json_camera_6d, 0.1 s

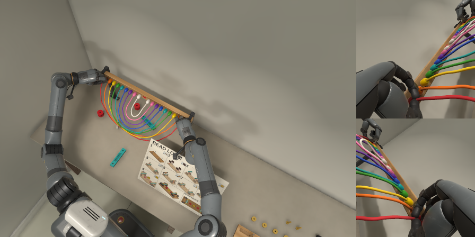R 13 22 1336, -5 -24 97, -31 -92 -25, 0, tips 17 36 108, 24 51 109, 6 38 88, -14 43 56. L -392 -197 1415, 50 6 86, -82 37 45, 0, tips 17 -38 108, 24 -51 109, 6 -45 63, -14 -43 56. Base. Camera 1465, 7 -45 -89
{"right": {"position": [0.013, 0.022, 1.336], "rotation": [-0.950, 0.311, 0.029, -0.308, -0.919, -0.246], "gripper": 0.000, "thumb": [0.017, 0.036, 0.108], "index": [0.024, 0.051, 0.109], "middle": [0.006, 0.038, 0.088], "ring": [-0.014, 0.043, 0.056]}, "left": {"position": [-0.392, -0.197, 1.415], "rotation": [0.287, 0.929, -0.235, -0.816, 0.365, 0.448], "gripper": 0.000, "thumb": [0.017, -0.038, 0.108], "index": [0.024, -0.051, 0.109], "middle": [0.006, -0.045, 0.063], "ring": [-0.014, -0.043, 0.056]}, "base": [0.000, 0.000, 0.000]}

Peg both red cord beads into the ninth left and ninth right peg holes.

{"right": {"position": [0.017, 0.019, 1.338], "rotation": [-0.950, 0.311, 0.031, -0.308, -0.919, -0.247], "gripper": 0.000, "thumb": [0.019, 0.045, 0.105], "index": [0.024, 0.046, 0.105], "middle": [0.006, 0.038, 0.088], "ring": [-0.013, 0.043, 0.056]}, "left": {"position": [-0.390, -0.199, 1.417], "rotation": [0.287, 0.929, -0.235, -0.816, 0.365, 0.448], "gripper": 0.001, "thumb": [0.019, -0.053, 0.100], "index": [0.023, -0.038, 0.100], "middle": [0.006, -0.045, 0.063], "ring": [-0.013, -0.042, 0.056]}, "base": [0.000, 0.000, 0.000]}
